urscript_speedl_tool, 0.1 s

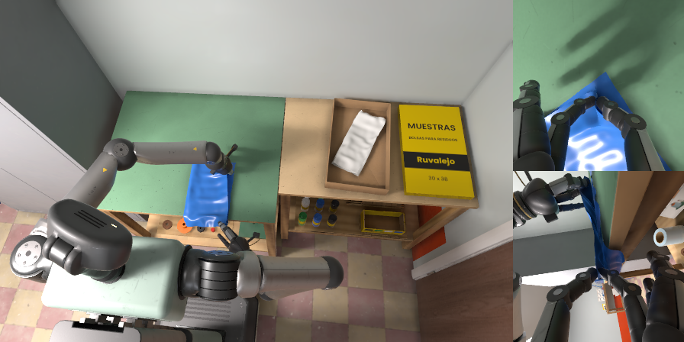R -224 1330 393, -64 6 77, -1 100 -8, 0, tips 0 -9 146, 23 77 145, 0 4 148, -23 78 145. L -215 1320 649, 3 94 33, 70 22 -68, 0, tips 0 6 146, 23 -89 140, 0 -10 148, -23 -91 138. Base. Camera 2150, -6 90 43, 100 6 0

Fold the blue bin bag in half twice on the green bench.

speedl(in_tool([0.000, 0.000, 0.000, 0.00, 0.00, 0.00]), a=5) # right
rq_move(255) # right
set_thumb([0.000, 0.000, 0.000]) # right
set_index([0.000, 0.000, 0.000]) # right
set_middle([0.000, 0.000, 0.000]) # right
set_ring([0.000, 0.000, 0.000]) # right
speedl(in_tool([-0.005, 0.003, 0.002, 0.00, 0.00, 0.00]), a=5) # left
rq_move(255) # left
set_thumb([0.000, 0.000, 0.000]) # left
set_index([0.000, 0.027, 0.013]) # left
set_middle([0.000, 0.000, 0.000]) # left
set_ring([0.000, 0.015, 0.008]) # left
set_base([0.000, 0.000, 0.00])
